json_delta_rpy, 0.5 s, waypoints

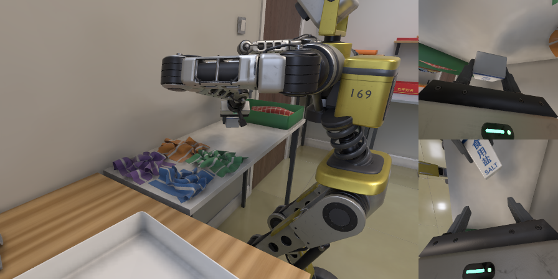R 449 -217 188, -7 22 -97, 95 32 0, 82. L 405 -85 103, 45 -54 -71, 77 64 0, 55. Base. Camera -150 805 413, 57 -75 -35, -79 -61 1

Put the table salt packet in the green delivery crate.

{"right": {"position": {"x": -1.6, "y": 80.0, "z": -28.6}, "rotation": {"roll": 4.4, "pitch": 1.4, "yaw": 20.9}}, "left": {"position": {"x": -0.1, "y": 0.1, "z": 0.8}, "rotation": {"roll": -0.1, "pitch": -0.1, "yaw": 0.0}, "grip": 0.41}}
